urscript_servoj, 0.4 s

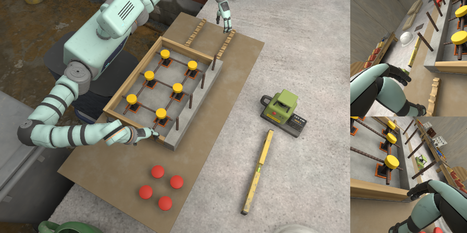R joints 103 106 -62 109 142 -74 -2, 556 -312 300, -2 -1 -100, 63 78 -2, 68, tips 13 -1 105, 18 80 105, 4 80 106. L joints 125 104 -76 100 138 -82 15, 588 346 363, 0 0 -100, -82 57 0, 54, tips 13 -6 104, 17 -73 105, 4 -73 105. Torso joints 32. Base. Camera 843 -592 1217, -22 41 -88, 88 48 0
servoj([1.7923, 1.8547, -1.0790, 1.9054, 2.4798, -1.2841, -0.0379]) # right
rq_move(38) # right
set_thumb([0.013, -0.001, 0.105]) # right
set_index([0.018, 0.080, 0.105]) # right
set_middle([0.004, 0.080, 0.106]) # right
servoj([2.1854, 1.8230, -1.3319, 1.7449, 2.4121, -1.4271, 0.2589]) # left
rq_move(84) # left
set_thumb([0.013, -0.006, 0.104]) # left
set_index([0.017, -0.073, 0.105]) # left
set_middle([0.004, -0.073, 0.105]) # left
set_torso([0.032])
set_base([0.000, 0.000, 0.0000])

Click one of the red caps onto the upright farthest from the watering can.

servoj([1.7408, 1.8488, -1.0952, 1.7142, 2.3553, -1.2329, 0.0648]) # right
rq_move(37) # right
rq_move(83) # left
set_index([0.017, -0.072, 0.105]) # left
